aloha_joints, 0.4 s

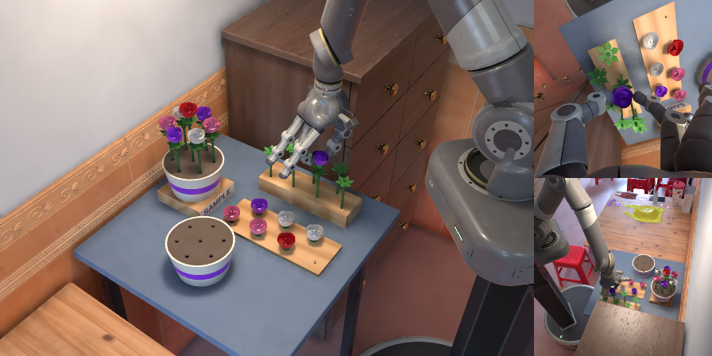R joints 42 33 -19 126 24 29 -117, 286 -358 958, 4 2 -100, 92 39 4, 33, tips 0 -29 176, 30 121 159, 0 28 178, -30 118 163. Torso joints 890. Base. Camera 574 713 1827, -11 -75 -65, -99 15 0
[0.728, 0.584, -0.339, 2.201, 0.424, 0.505, -2.051, 0.22, 0.000, -0.029, 0.176, 0.030, 0.121, 0.159, 0.000, 0.028, 0.178, -0.030, 0.118, 0.163, 0.890, 0.000, 0.000, 0.000]

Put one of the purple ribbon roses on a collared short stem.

[0.738, 0.594, -0.327, 2.201, 0.436, 0.490, -2.055, 0.20, 0.000, -0.028, 0.175, 0.030, 0.121, 0.159, 0.000, 0.025, 0.177, -0.030, 0.122, 0.159, 0.890, 0.000, 0.000, 0.000]
